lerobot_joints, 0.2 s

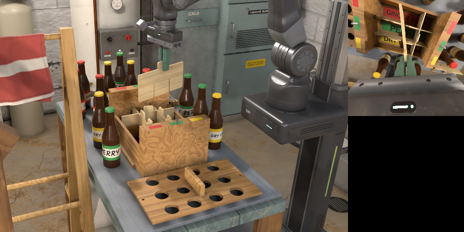R joints 0 27 86 0 67 -19, 520 -65 286, 0 -1 -100, 33 -94 0, 3. Torso joints 528. Base. Camera 1050 1099 741, -39 -81 -44, -90 43 3
{"j1.pos": -0.2, "j2.pos": 26.6, "j3.pos": 86.4, "j4.pos": -0.4, "j5.pos": 67.3, "j6.pos": -19.0, "grip.pos": 3, "t1.pos": 528.3, "forward.pos": 0.0, "left.pos": 0.0, "turn_left.pos": 0.0}

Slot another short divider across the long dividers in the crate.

{"j1.pos": -5.0, "j2.pos": 28.0, "j3.pos": 85.6, "j4.pos": 0.2, "j5.pos": 66.5, "j6.pos": -5.4, "grip.pos": 0, "t1.pos": 528.3, "forward.pos": 0.0, "left.pos": 0.0, "turn_left.pos": 0.0}
